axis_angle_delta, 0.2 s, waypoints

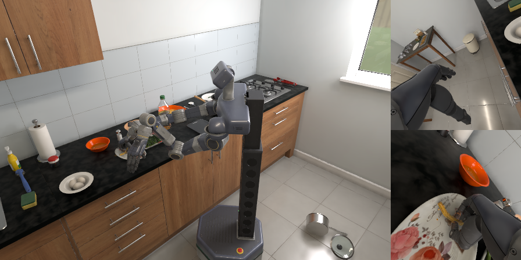R 728 -36 3, 0 0 -100, 99 -16 0, 0, tips 18 35 106, 19 55 108, 7 44 64, -10 43 57, -22 41 52. L 497 314 190, 2 -2 -100, -36 -93 1, 96, tips 15 12 123, 21 -106 124, 4 -106 125, -13 -107 122, -28 -104 102. Base. Camera 13 1316 982, 14 -86 -50, -99 -14 -4

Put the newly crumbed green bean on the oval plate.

right thumb: 0.0 -0.1 -0.1; index: -0.1 0.3 -0.1; middle: 0.0 -0.1 0.5; ring: 0.0 -0.2 0.4; little: 0.0 0.0 0.2
left position: 0.0 0.0 0.0
base: 0.0 0.0 0.0
